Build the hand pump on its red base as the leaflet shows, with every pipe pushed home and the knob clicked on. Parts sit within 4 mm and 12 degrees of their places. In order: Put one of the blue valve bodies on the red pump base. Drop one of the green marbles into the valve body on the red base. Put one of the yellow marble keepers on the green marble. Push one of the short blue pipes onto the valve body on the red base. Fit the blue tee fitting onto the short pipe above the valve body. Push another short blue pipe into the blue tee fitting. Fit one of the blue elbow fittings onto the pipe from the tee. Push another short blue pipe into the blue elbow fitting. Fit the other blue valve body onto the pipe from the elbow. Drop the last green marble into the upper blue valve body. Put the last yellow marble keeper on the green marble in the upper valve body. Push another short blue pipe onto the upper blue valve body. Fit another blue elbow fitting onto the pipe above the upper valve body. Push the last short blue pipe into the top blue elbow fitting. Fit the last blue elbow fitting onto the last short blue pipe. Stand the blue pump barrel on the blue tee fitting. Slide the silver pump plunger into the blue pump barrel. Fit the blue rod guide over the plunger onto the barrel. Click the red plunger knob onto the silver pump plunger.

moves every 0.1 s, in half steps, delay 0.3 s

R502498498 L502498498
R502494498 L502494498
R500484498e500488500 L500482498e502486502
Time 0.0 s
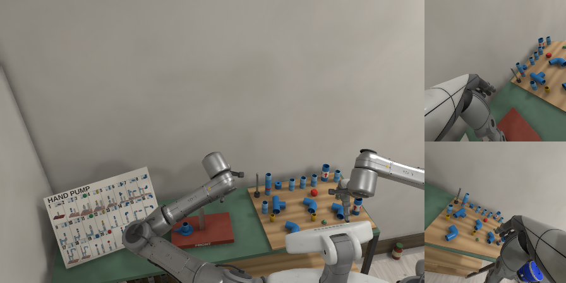C536 R600759497500600500512500599104t509490633i525612635m507613635r489613631e682724459 L497762529500600500488500401103t509510633i525388635m506387635r489387631e427753462

R500468496e500472500 L500466496e502472502
R500452496e500460500 L500452496e504460504
R502452496e500460500 L502452496e504460506
R502458498e500464502 L502456498e504462504
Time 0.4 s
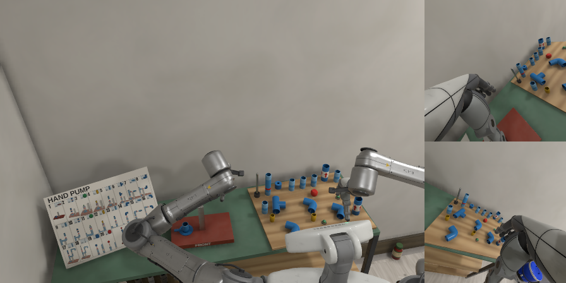C536 R600756497500600500512500599104t509490633i525612635m507613635r489613631e682720459 L497758529500600500488500401103t509510633i525388635m506387635r489387631e427749462

R502458500e500462502 L502456498e504462504
R500454498e500458502 L500454498e502458502
R500452496e500456500 L500452498e502456502
R500456496e500460500 L502456496e502460502
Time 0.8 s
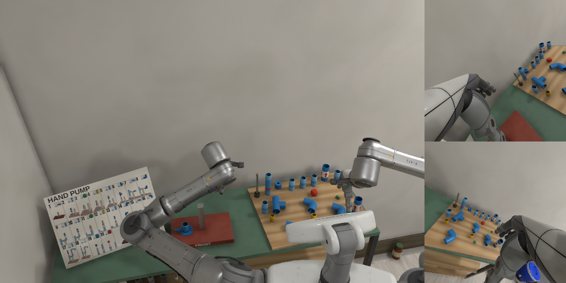C536 R600746497500600500512500599104t509490633i525612635m507613635r489613631e682712459 L497749529500600500488500401103t509510633i525388635m506387635r489387631e427741462

R502460498e500464500 L502458496e504462504
R502464498e500466500 L502462498e502464502
R502464498e500468500 L502462498e502466502
R500468498e500470502 L500468498e502470502
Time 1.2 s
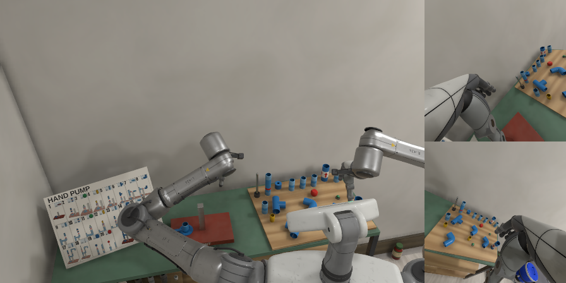C536 R600737497500600500512500599104t509490633i525612635m507613635r489613631e682702459 L497740529500600500488500401103t509510633i525388635m506387635r489387631e427731462

R500478498e502478502 L500478498e502478500
hold
hold
R502500496
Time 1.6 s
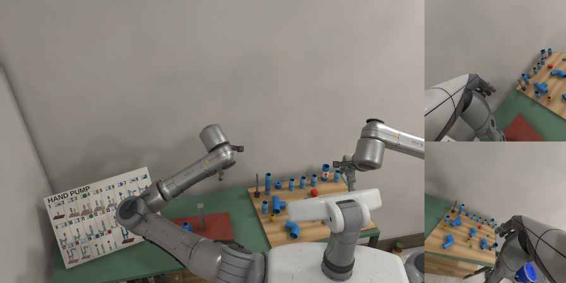C536 R600731497500600500512500599104t509490633i525612635m507613635r489613631e682696459 L497733529500600500488500401103t509510633i525388635m506387635r489387631e427725462

hold
hold
B500500503
B499499511
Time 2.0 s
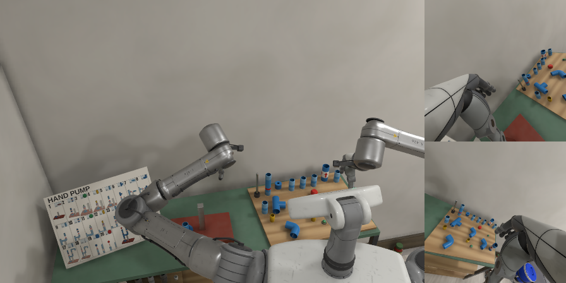C536 R600731497500600500512500599104t509490633i525612635m507613635r489613631e682696459 L497734529500600500488500401103t509510633i525388635m506387635r489387631e427725462

B498498522
L500498496 B497497534
B496496545
B495495555
B495495563
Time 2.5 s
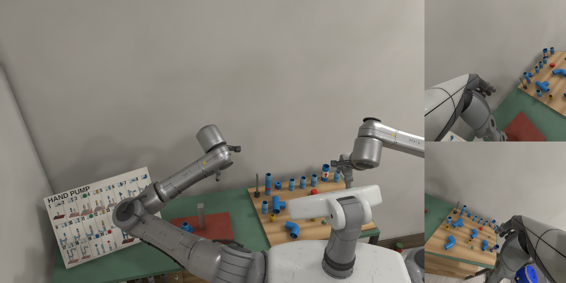C536 R595731498500600500508500600104t509490633i525612635m507613635r489613631e677695466 L491734526500600500492500400103t509510633i525388635m506387635r489387631e422724453

B495494570
B494494576
B493494579
B493493581
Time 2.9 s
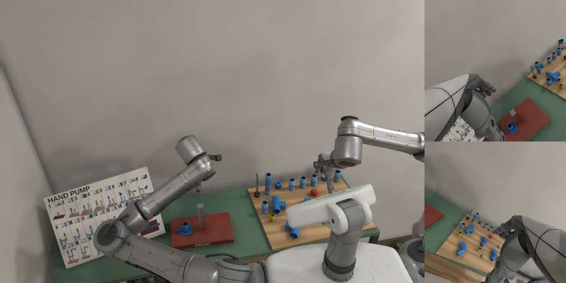C536 R576731500500600500491500600104t509490633i525612635m507613635r489613631e661695484 L468733510500600500509500400103t509510633i525388635m506387635r489387631e412724425

B494493580
B494493578
B494494574
B494494567
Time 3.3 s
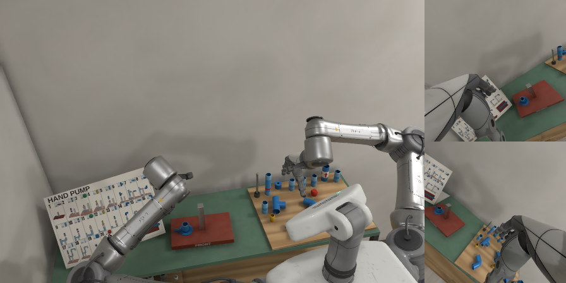C536 R552731499500600500471500596104t509490633i525612635m507613635r489613631e642695498 L444734486500600500529500404103t509510633i525388635m506387635r489387631e407724396

B495495559
B496496551
B497497541
B498498529
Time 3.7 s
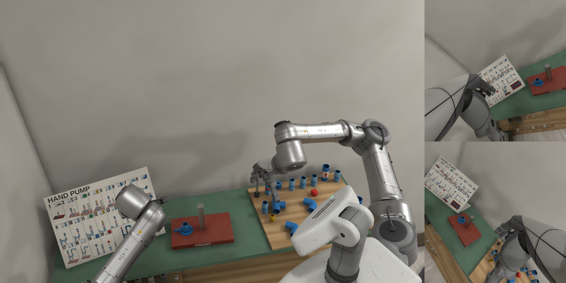C536 R525731491501600500449500586104t509490633i525612635m507613635r489613631e610695512 L423734454500600500551500414103t509510633i525388635m506387635r489387631e409725354

B499499517
hold
hold
hold
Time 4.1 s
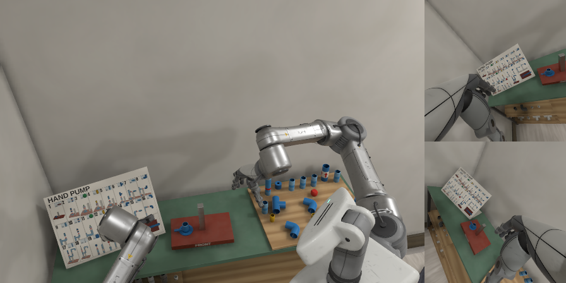C536 R513731485500600500440500580104t509490633i525612635m507613635r489613631e598695515 L417734437500600500560500420103t509510633i525388635m506387635r489387631e412725339

hold
hold
hold
hold
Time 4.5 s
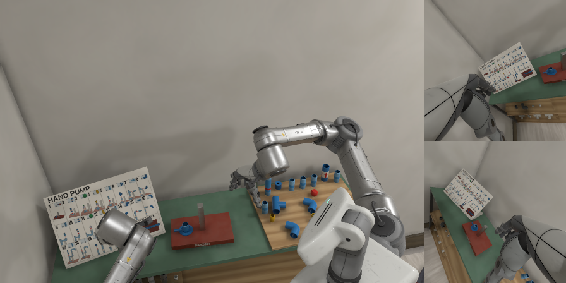C536 R513731485500600500440500580104t509490633i525612635m507613635r489613631e598695515 L416734436500600500560500420103t509510633i525388635m506387635r489387631e412725339

Rr499483501
Rr499454491
Ri501500500r500433460
Rr501449443
Rr502477451
hold
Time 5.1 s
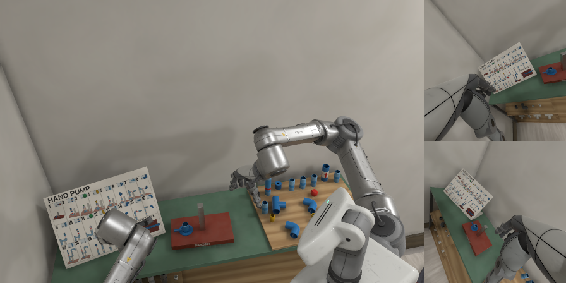C536 R513731485500600500440500580104t509490633i525612635m507613635r488581629e598695515 L416734437500600500560500420103t509510633i525388635m506387635r489387631e412724339

Rr501501493
Rr500500498
hold
Lr499517501
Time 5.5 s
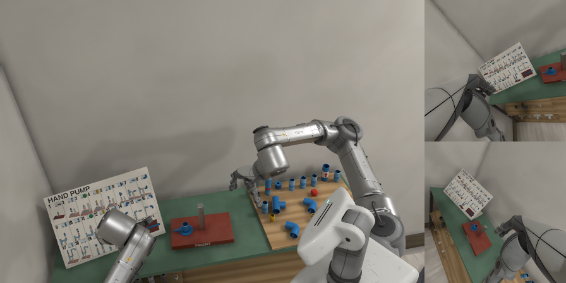C536 R513731485500600500440500580104t509490633i526612635m507613635r489543573e598695515 L416734437500600500560500420103t509510633i525388635m506387635r489387631e412724339

Lr499546491
Li501500500r500567460
Lr501551443
Lr502523451
hold
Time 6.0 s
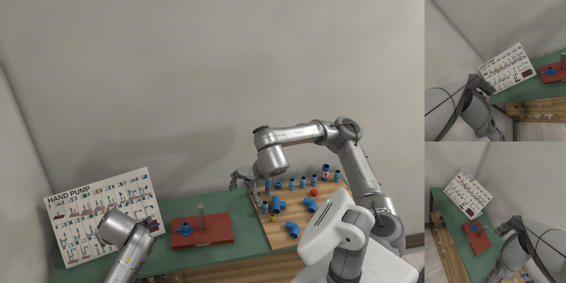C536 R513731485500600500440500580104t509490633i526612635m507613635r489543572e598695515 L416734437500600500560500420103t509510633i525388635m506387635r488419628e412724339

Lr500500493
Rt500503501i500499501m500499500 Lt500497501i500502501m500501500r500500498
R508488506t501506501i500495501m500495500 L506490508502500500500t501494501i500505501m500505500
R518476516t501509501i500492501m500492500 L507482520504502498500t501491501i500508501m500508500
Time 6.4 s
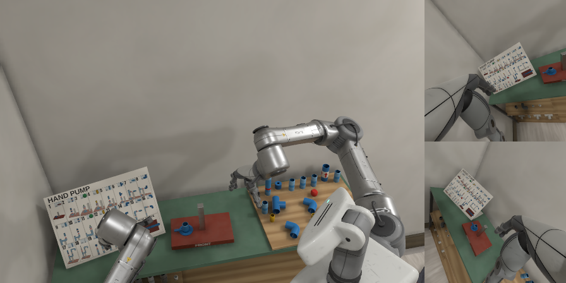C536 R513731485500600500440500580104t509490633i526612635m507613635r489543572e598695515 L416734437500600500560500420103t509510633i526388635m506387635r489457573e412724339

R537482537t502511500i500491500m500490500 L513498540510504498500t502489500i500509500m500510500
R554498558t502509499m500489500 L516526560514504498500t502491499i500504498m500511500
R568514572t501509500m500489500 L520552575518506496500t501491500m500511500
R572524578t501509500i500497499m500489500 L520562579522508495500t501491500i500502499m500511500
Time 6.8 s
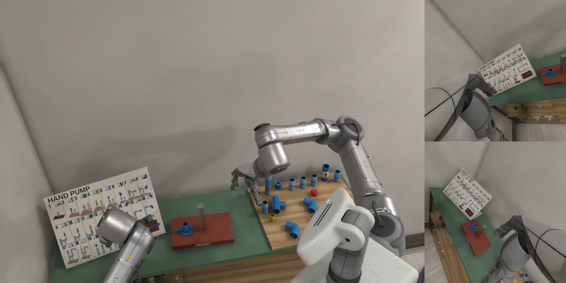C536 R515728488500600500440500580091t510498634i525602638m506607635r489543572e604694515 L417732440501600502560501420091t510503634i525398638m506393635r489457572e412725343

R572528578t502510500i500493499m500489500 L520570575526508495500t502490500i500506500m500511500
R570530576t502510500i500490500m500489500 L518572571528508495500t502490500i500510500m500511500
R570532576500502500500t501508500i500490500m500495500 L516576568530508493500t502490500i500511500m500511500
R570534576500506500500t500503500i500490500m500495500 L518578569532508493500t502490500i500511500m500511500
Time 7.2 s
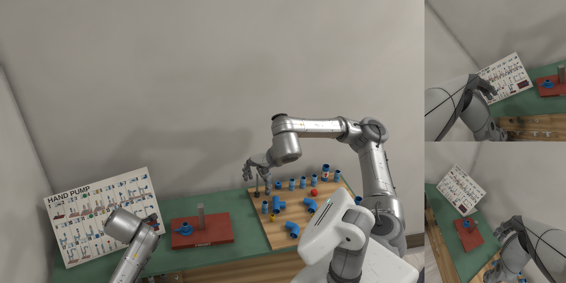C536 R527731501500600500440500580073t512507634i526600636m506595635r489543572e621697513 L420741454504599513556508418073t512493634i525400635m506405635r489457572e414735349

R568536576502514500500t500502500i500496500 L518580569532510493500t501491500i500510500m500511500
R568538576502520500500t500501500i500495500 L516578568532510495500t501491500i500511500m500511500
R568538574500524500500t500507499m500497499r500500499 L514578566530508495500t501492500i500511500m500511500
R568538574500526500500t500499500i500499500m501500500r500501500 L516580566530508493500t501491500i500511500m500505500
